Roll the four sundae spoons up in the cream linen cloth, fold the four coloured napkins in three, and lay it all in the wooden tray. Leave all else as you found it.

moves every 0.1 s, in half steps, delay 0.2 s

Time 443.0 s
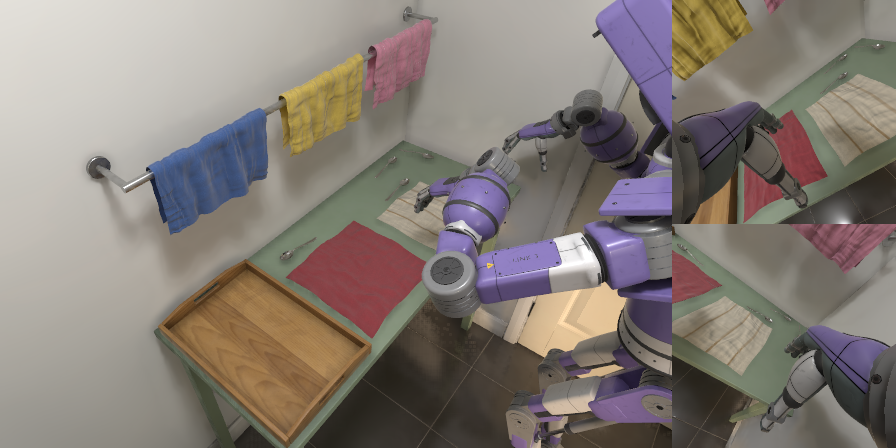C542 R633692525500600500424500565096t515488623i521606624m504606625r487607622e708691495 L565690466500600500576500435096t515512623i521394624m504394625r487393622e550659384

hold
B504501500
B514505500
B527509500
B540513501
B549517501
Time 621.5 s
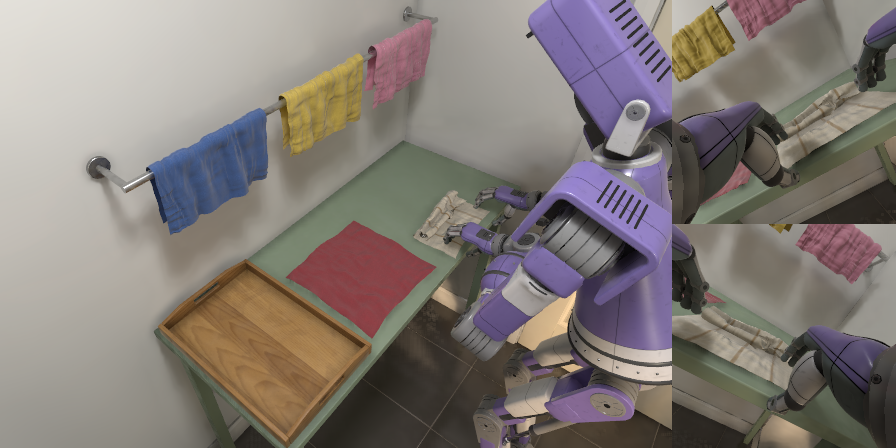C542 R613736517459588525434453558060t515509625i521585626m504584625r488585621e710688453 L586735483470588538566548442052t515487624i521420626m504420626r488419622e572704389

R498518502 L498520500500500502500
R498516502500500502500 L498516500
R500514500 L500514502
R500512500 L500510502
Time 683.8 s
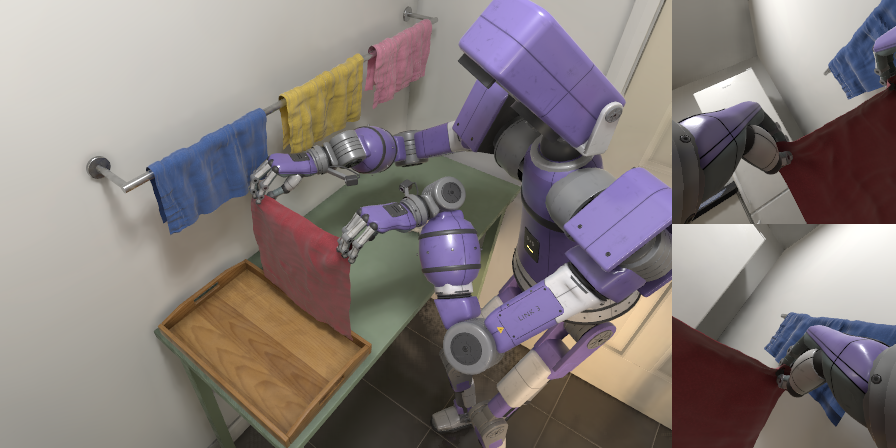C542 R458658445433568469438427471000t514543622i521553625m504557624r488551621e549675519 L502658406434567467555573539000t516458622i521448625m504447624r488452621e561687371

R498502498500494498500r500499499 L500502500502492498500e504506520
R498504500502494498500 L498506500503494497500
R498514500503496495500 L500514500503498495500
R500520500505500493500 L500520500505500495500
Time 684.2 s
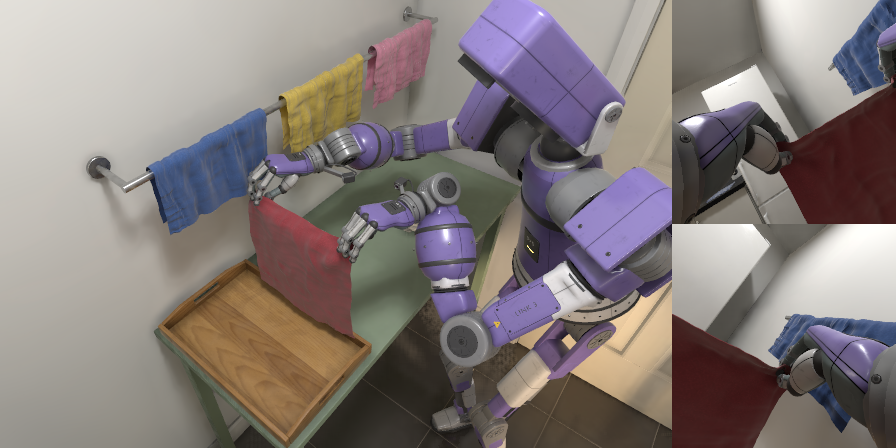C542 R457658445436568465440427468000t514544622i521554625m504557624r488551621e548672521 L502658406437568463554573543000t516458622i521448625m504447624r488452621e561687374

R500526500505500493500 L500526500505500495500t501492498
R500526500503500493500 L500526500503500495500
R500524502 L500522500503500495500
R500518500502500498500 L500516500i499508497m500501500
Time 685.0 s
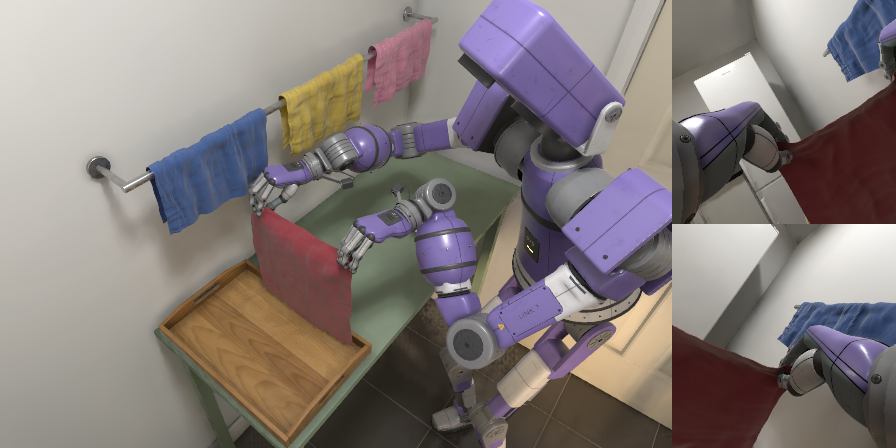C542 R457666445441574467435433464000t514544622i521554625m504557624r488551620e548672522 L503667406442574466557567547000t516458622i521447625m504447624r488452621e564690375

Li499509497
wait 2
Lt501491497r500501500
hold
R500502500 L500502500m500502500
R500506500 L500504500
R500510498 L500508498t501490496i500509496
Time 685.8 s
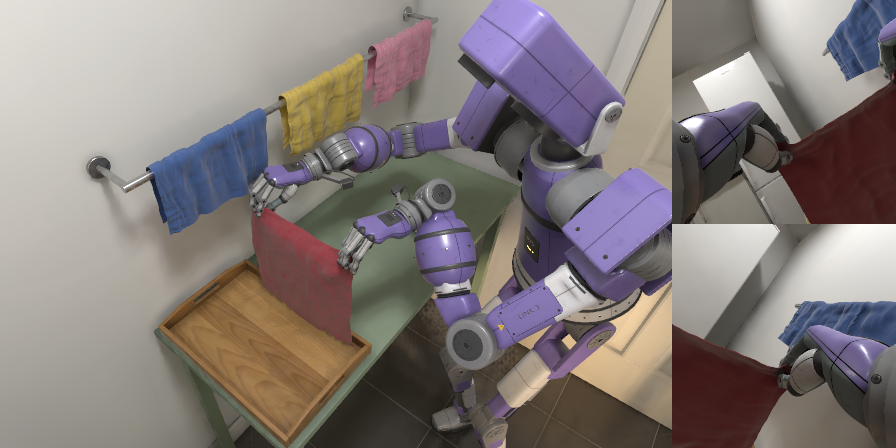C542 R457667445442574467435433464000t514544622i521554625m504557624r488551620e548671522 L503667406442574466558567547000t515458623i521448626m504448624r488454621e564689374

R497510497 L497512497502500500500m500502499e500500490
R492512490502500498500 L492512490503500497500e501500487
R484512481503498495500 L484512481e510506492
R481512478503498495500 L481512478503500495500e513510495
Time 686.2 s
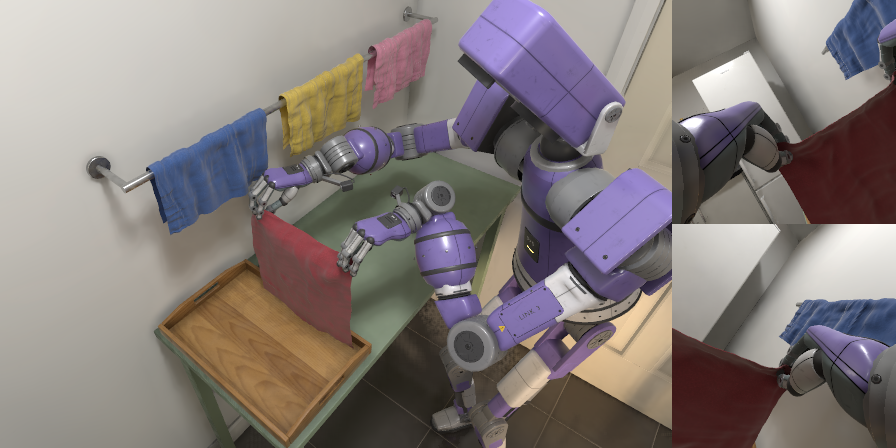C542 R457668445442574467435433464000t514544622i521554625m504557624r488551620e549673522 L502668406442574466558567547000t516458623i522448625m504448624r488454621e565690373

R483514479503498495500 L481514480503500493500e516512500
R484514481503498495500 L483514479503498495500e520516506
R483514479503498493500 L483514479505498495500e517512502
R483516479503498493500 L483516479505500495500
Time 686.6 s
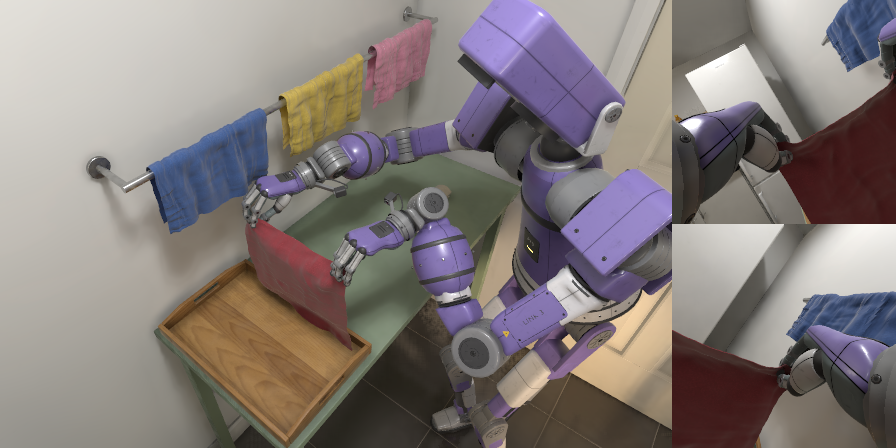C542 R453671441445577468433436462000t514544622i521554625m504557624r488551620e544673518 L499671402445577468560564548000t516458623i522448625m504448624r488454621e567692372

R482514481503500495500 L483516479503500495500
R484518481503500495500 L484518481503500495500
R484516483503498495500 L484516483503500495500
R484518483503498493500 L486518483503498495500
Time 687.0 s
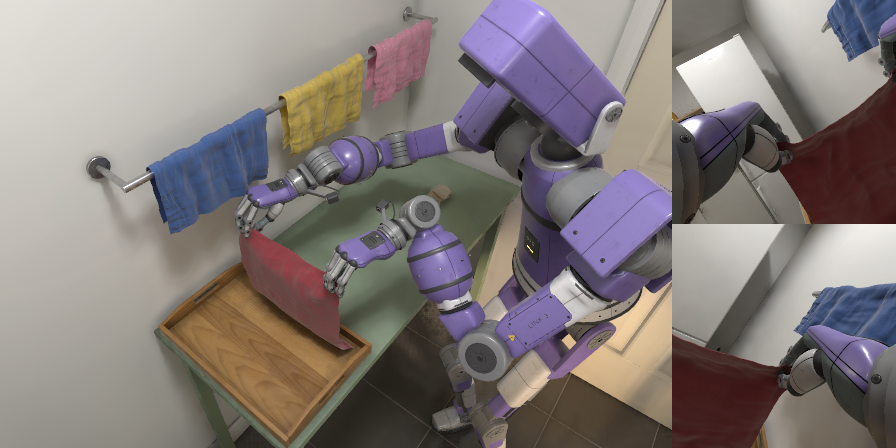C542 R449675436449580470431440460000t514544622i521554625m504557624r488551620e540673513 L495675398448580470562560551000t516458623i522447625m504448624r488454621e570693372

R484520483503498493500 L486520483505498495500
R486520483505498495500 L484520483505500495500
R486520483505498495500 L484520483503500493500
R486520483503498493500 L486520485503500493500
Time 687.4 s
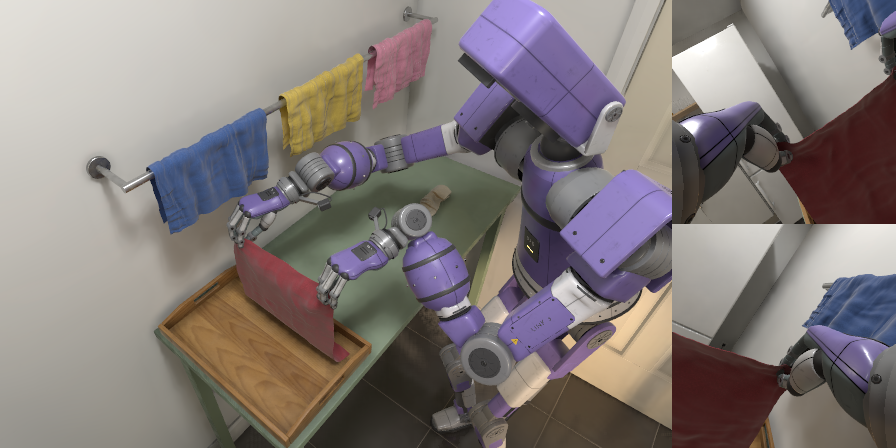C542 R446679433453583471429444457000t514544622i521554625m504557624r488551620e537673509 L492679394451583472564556553000t516458623i522447625m504448624r488454621e570694370

R486520485503498493500 L486522485505498495500e496496482
R487522486503498495500 L488522484505498495500e493494479
R489522486503498495500 L488520484503500495500
R489518488503498495500 L489518488503500495500
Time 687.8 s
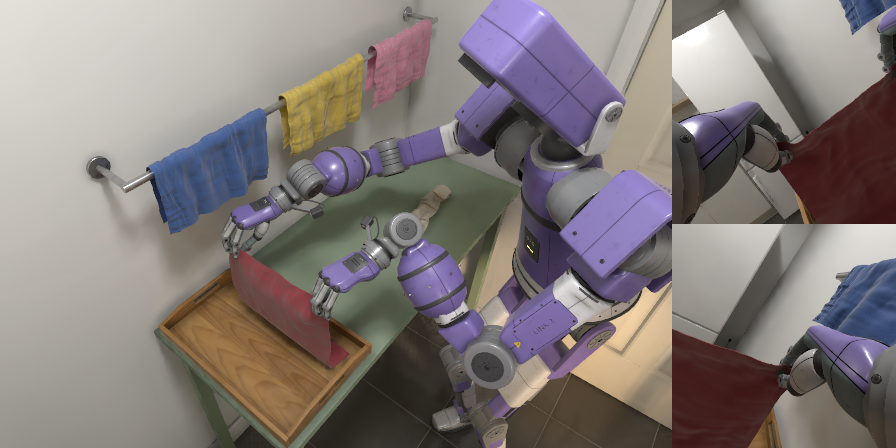C542 R443683429457586472427449455000t514544622i521554625m504557624r488551620e533673504 L489684391456586474566551555000t516458623i522447625m504448624r488454621e570694368

R492514492503498495500 L492516492
R495510495 L495510495502500498500
R497508497 L497506497
hold
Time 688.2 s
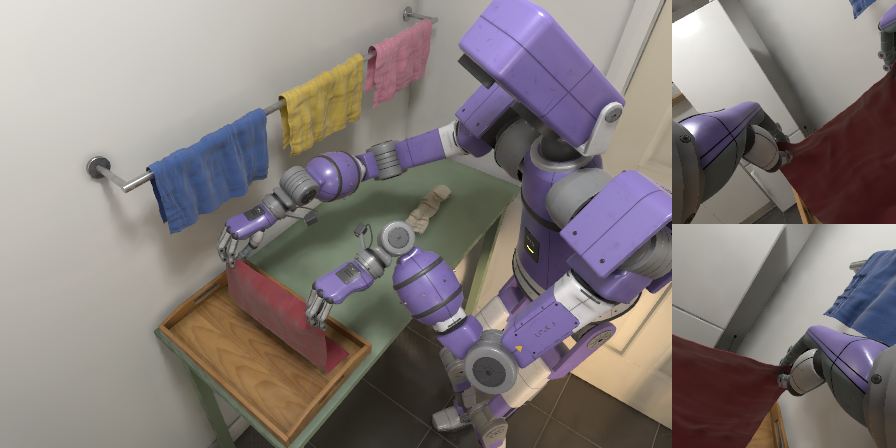C542 R441688427461588474426453452000t514544622i521554625m504557624r488551620e531673501 L487688388458588476568548556000t516458623i522447625m504448624r488454621e570693366

L500502500
hold
hold
hold
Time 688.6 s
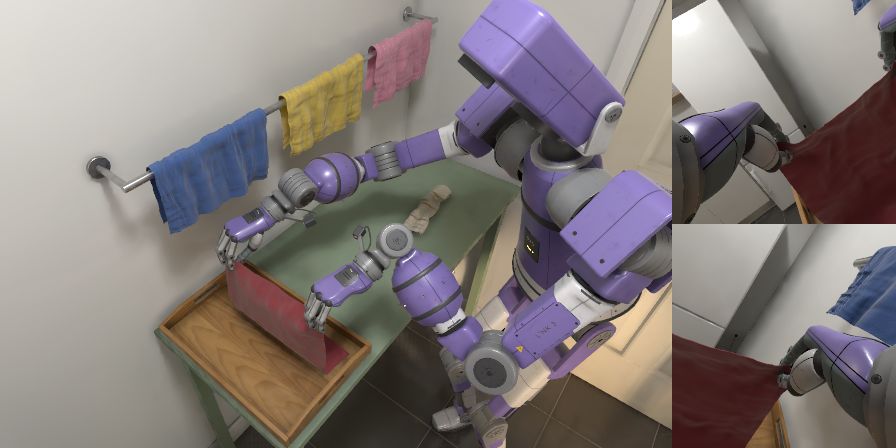C542 R441689426461588474426453452000t514544622i521554625m504557624r488551620e531673500 L486689387459588476568547556000t516458623i522447625m504448624r488454621e571693366

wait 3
R500502500 L500502500
R500506502502498498500 L500506502502500498500
R503512503 L503512503
R503516505502500498500 L505516505502498498500
R506520507503498495500 L506520507503498495500
R508522510503498493500 L508522510503500495500
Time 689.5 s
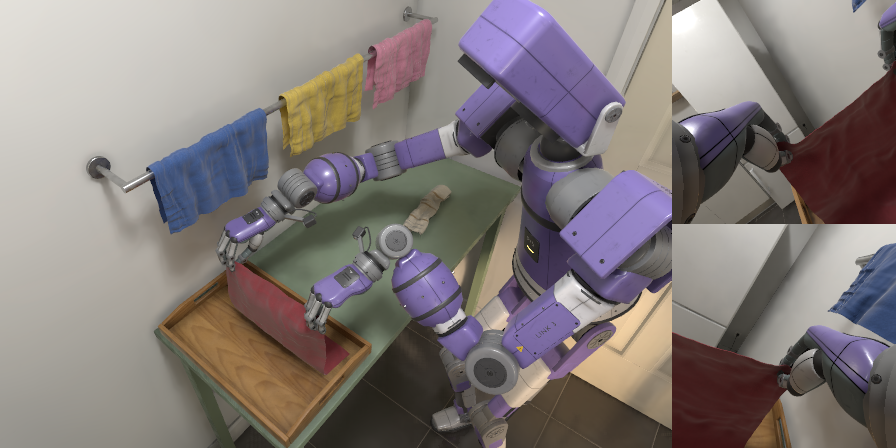C542 R441690427462589474426454451000t514544622i521554625m504557624r488551620e531673501 L487690388460589477569546557000t516458623i522447625m504448624r488454621e571694366

R509522514503498493500 L511522512503500495500
R514524515505498493500 L514522515505500493500
R514520517505498495500 L514520517505500493500
R516522519505498493500 L516520519505498493500
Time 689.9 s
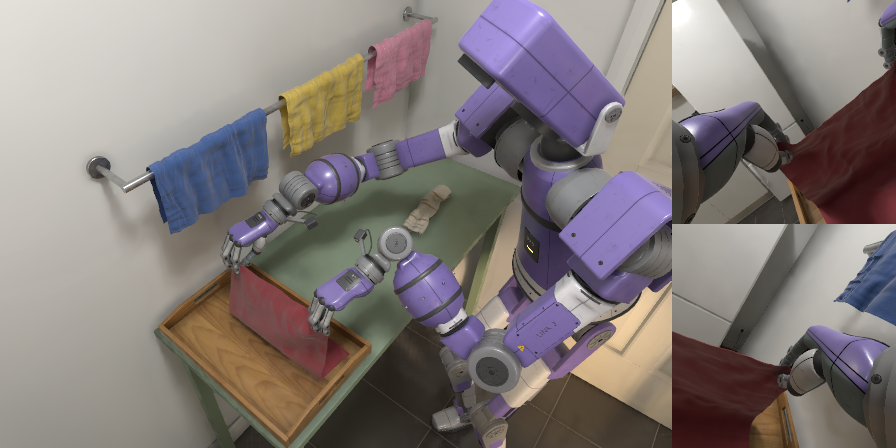C542 R443695429466591475425458450000t514544622i521554625m504557624r488551620e532673502 L489695390463590478570542558000t516458623i522447625m504448624r488454621e573695368

R517520521505498493500 L517520521505498493500
R517518521505498493500 L517520521505500493500
R517518521503498493500 L517520521505500493500
R516520519503498493500 L517520521505500495500
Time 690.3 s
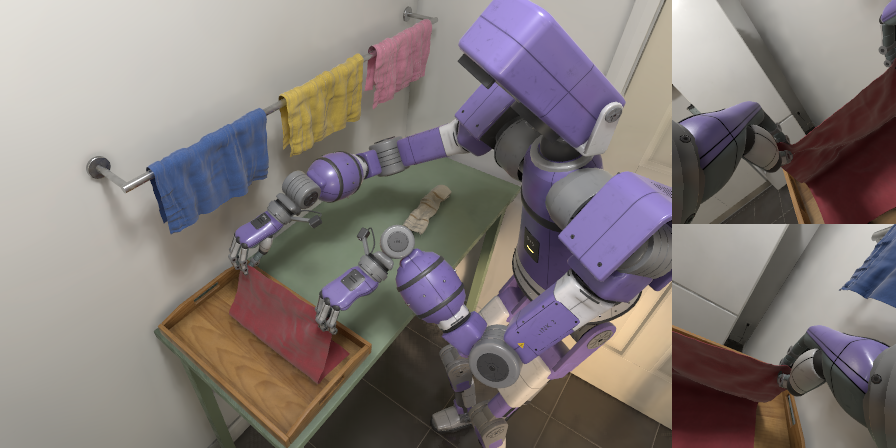C542 R446699433471593478423464447000t514544622i521554625m504557624r488551620e534673506 L492699394468593481571537560000t516458623i522447625m504448624r488454621e575697371

R516522519505498495500 L516522519505500495500
R516522517505496495500 L514522517503498493500e506502507
R514522517503496493500 L514522517503498493500e503502505
R512524518503498493500 L514522517505500495500e502502500
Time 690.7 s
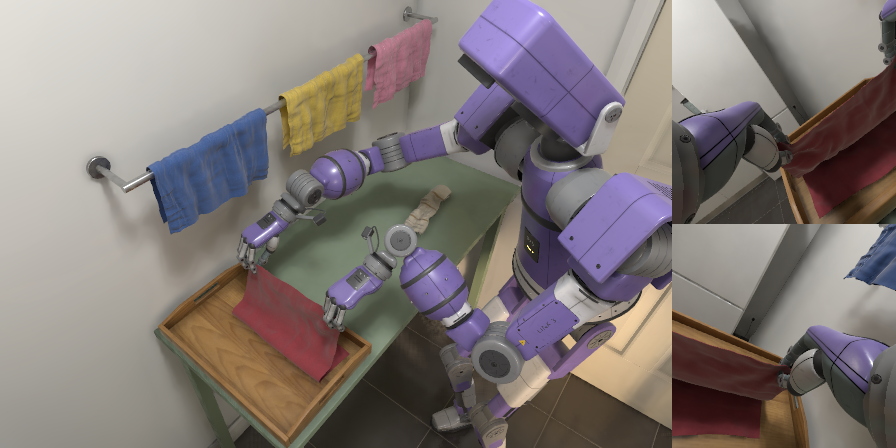C542 R450704437475595481423469445000t514544622i521554625m504557624r488551620e536672510 L496704399472595484573531561000t516458623i522447625m504448624r488454621e577698374

R514524517505498495500 L514524517505500493500e504502501
R514522515505498495500 L514522515503500493500e505502505
R514524515503498495500 L514524515503500495500e502502502
R512524516503498495500 L512524516503500495500e502502500
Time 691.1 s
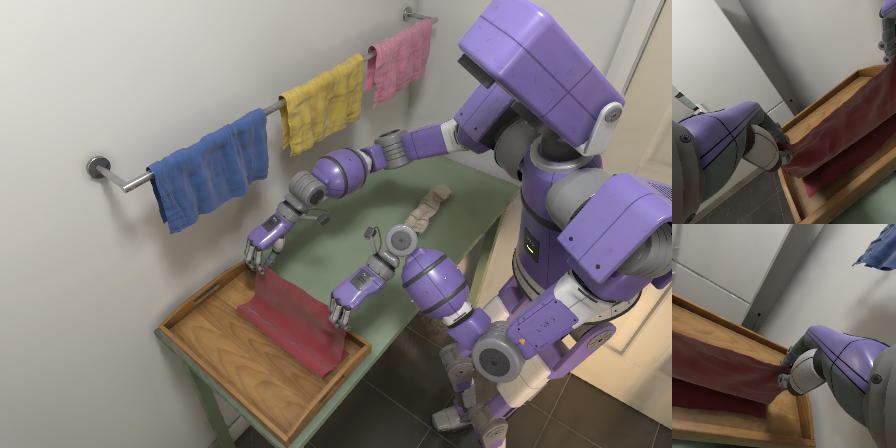C542 R453709441480596483423473442000t514544622i521554625m504557624r488551620e538671512 L499709402477596487574526562000t516458623i522447625m504448624r488454621e578699375

R509518512503498495500 L509518512503498495500
R508516510503498495500 L508514508503498495500
R506512507 L505510505
R503506503 L503506503
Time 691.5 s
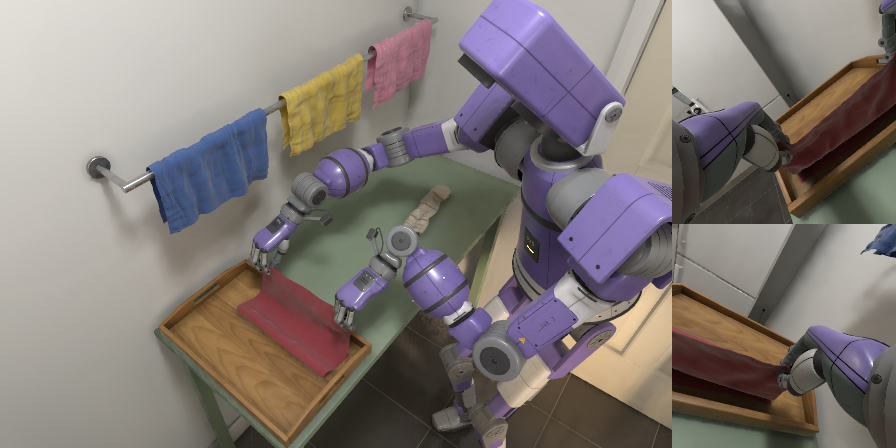C542 R456714444484597485423478441000t514544622i521554625m504557624r488551620e539671514 L502714406481597489574522563000t516458623i522447625m504448624r488454621e579699375

hold
hold
L500500500
hold
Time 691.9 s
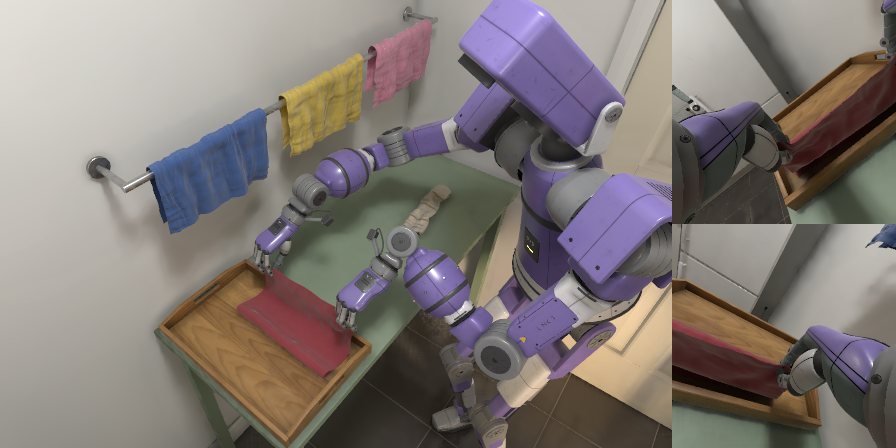C542 R457715445485598485423479440000t514544622i521554625m504557624r488551620e540671515 L503715407482598489574521564000t516458623i522447625m504448624r488454621e579699376

hold
R498502498 L500502498
R495504495502500498500 L497506495502500498500
R492508492 L492510492
R489512486502498498500 L487512486502500498500
R486518483503498497500 L484516483502500498500
R484520481503498495500 L484518481503500495500i498510497
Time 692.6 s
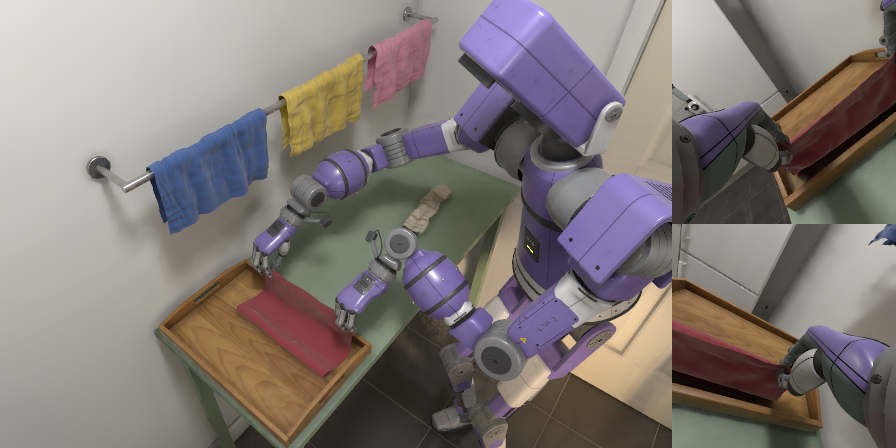C542 R456716444486598486422480440000t514544622i521554625m504557624r488551620e539672513 L502717406483598490574520564000t516458623i522447625m504448624r488454621e579699376

R483518479503498495500 L483518479503500495500
R481516480503498497500 L481516478503500495500
R481516480503498497500 L481516478503500495500
R483516479503498495500 L481516480503500495500r500501499
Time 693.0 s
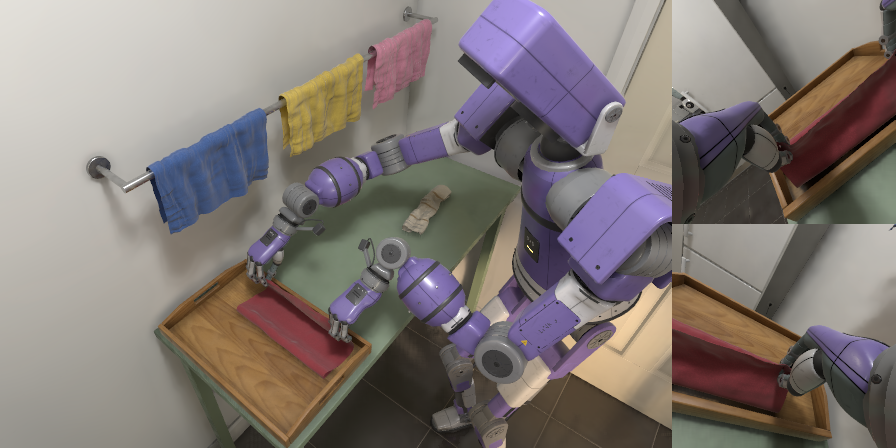C542 R453720440489599488423484438000t514544622i521554625m504557624r488551620e535673507 L499720402486599491575516564000t516458623i521448626m504449624r488454621e579699374

R483516479503500495500 L483518479503500495500
R481518480503500497500 L483518479503498497500
R484522481503498497500 L484520481503498497500
R484520483503498495500 L486522483503500495500
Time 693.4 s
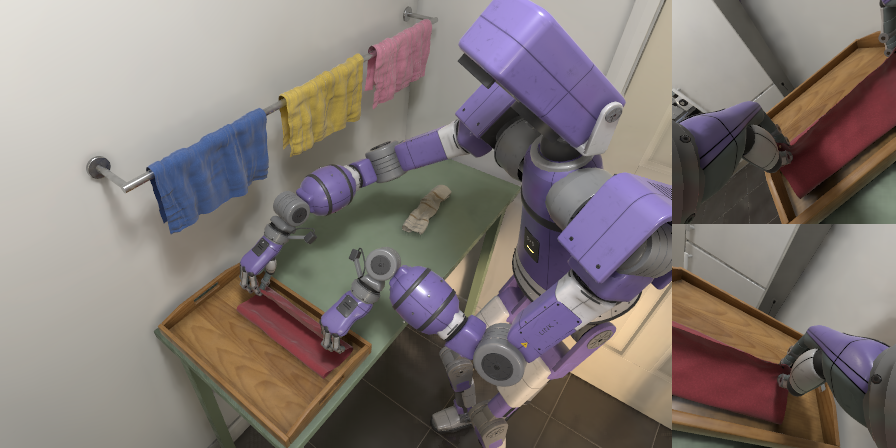C542 R449724436492599490423488437000t514544622i521554625m504557624r488551620e531674499 L495724397490599494576512564000t515458623i521448626m504449624r488455620e577698372

R486522483503498495500 L486522485
R486522485503498497500 L486522485501500496500
R489524486503498497500 L489522486503500495500e492494492
R489520488 L490520490e494496491
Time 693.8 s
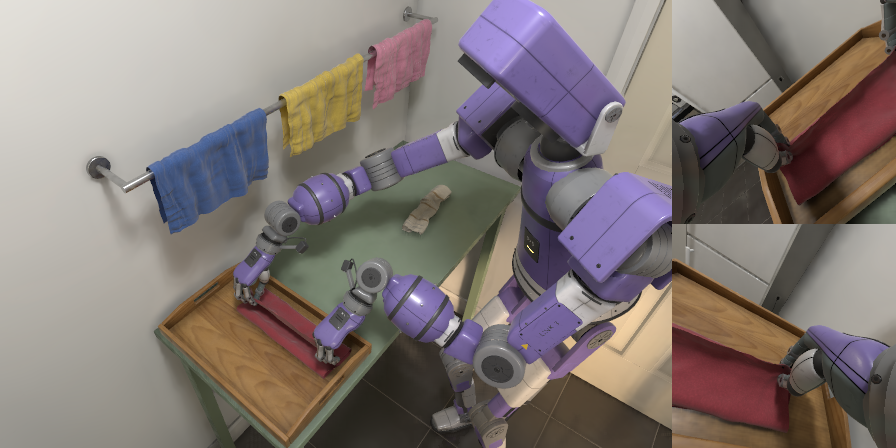C542 R446728432496600492424492436000t514544622i521554625m504557624r488551620e527674491 L492729394493600496576508565000t515458623i521448626m504449624r488455620e577698371

R492514492502498500500 L494516491
R497510497 L497510495500498498500
hold
L500500500500500500500
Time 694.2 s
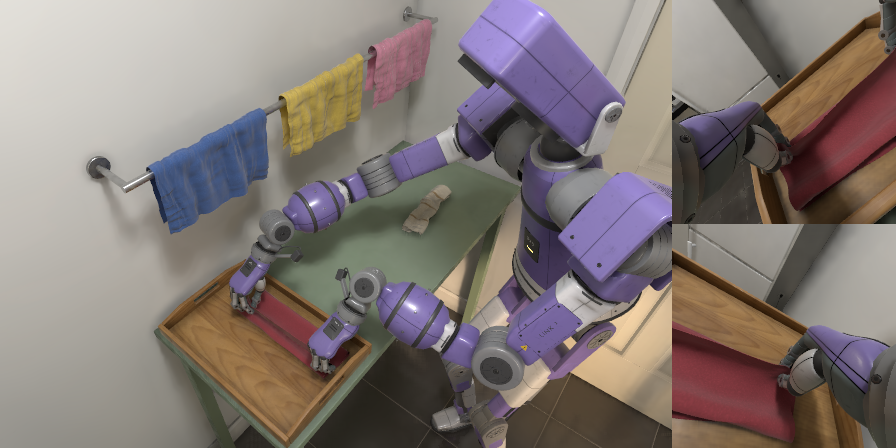C542 R443733430498600494425494435000t514544622i521554625m504557624r488551620e525673485 L489733391495600497576506565000t515458623i521448626m504449624r488455620e575697370

R500500500500500498500
L500500500
hold
Rt503506498r500501500 Lr500499501
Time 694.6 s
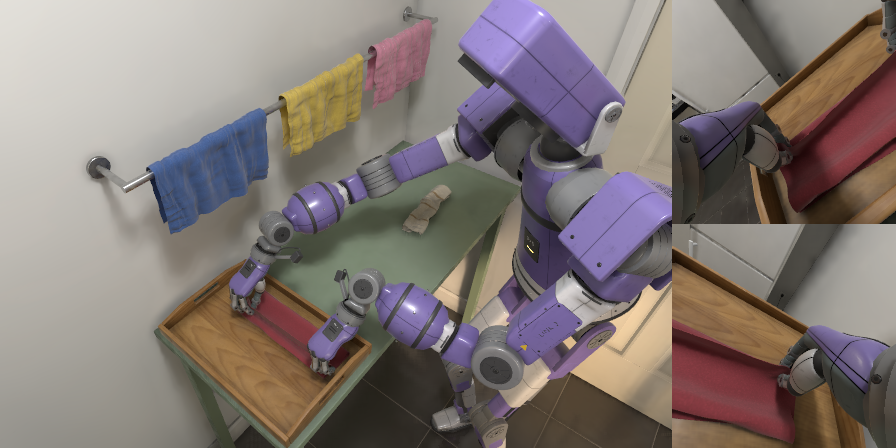C542 R443733430498600494425495434000t514545622i521554625m504557624r488551620e525673484 L489733391496600497575505566000t515458623i521448626m504449624r488455620e575697370

R495500495t502500500i500498499m500503501r500505501 L495500495t501496498i500503498m500497500r499493502
R492500490t502489502i500508500m500509501r500513501 L492500490t500508501i500489501m500489501r499486502
R489502486t501481503i500514501m500512502r500517501 L489502486t500516502i500489499m500487501r499483501
R489502488t501482502i500514501m500509501r500512500 L489502486t500518502i500484499m500486501r500483500
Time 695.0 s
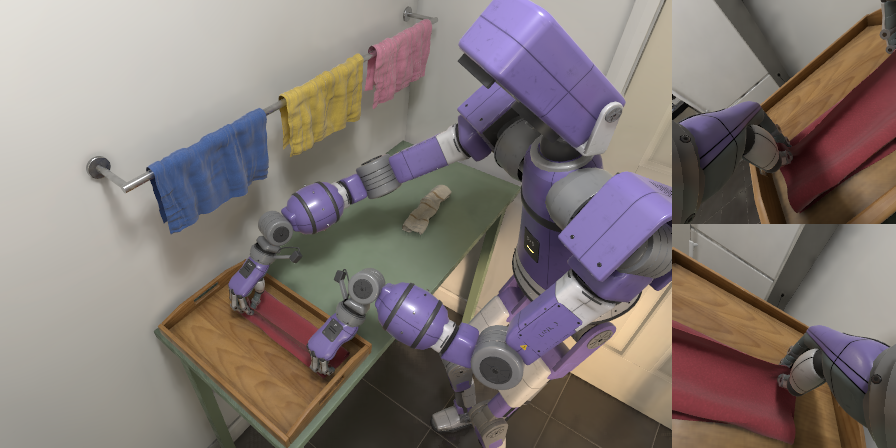C542 R443733429498600494425495434000t514544622i521554625m504557624r488553621e525673484 L489733391496600497575505566000t515458623i521448626m504448624r488453621e575697370

R492500490i500508500r500507500 L491500488t500511501i500490500r501489499
R492498490t500496500 L492498490i500494500r501494499
R492496490 L492494492
R492490490 L492490492r500499500
